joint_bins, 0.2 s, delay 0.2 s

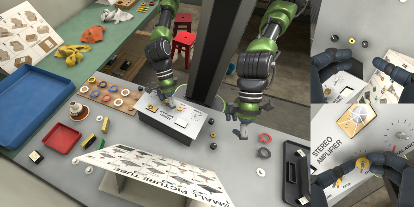R joints -20 1 78 30 -48 131, 481 -26 120, 0 0 -100, -57 -82 0, 22, tips 0 -20 130, 12 19 131, -12 19 131. L joints -2 -7 95 -25 -55 -139, 482 250 166, 0 0 -100, 86 51 0, 34, tips 0 26 129, 12 -25 130, -12 -25 131. Torso joints 834. Base. Camera 854 176 703, -48 -33 -81, -53 85 -4

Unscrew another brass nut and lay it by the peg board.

129 129 128 131 125 122 24 128 126 128 128 126 128 128 126 128 128 128 128 128 128 128 69 128 128 128 128 128 128 128 128 128 128 128 128 128
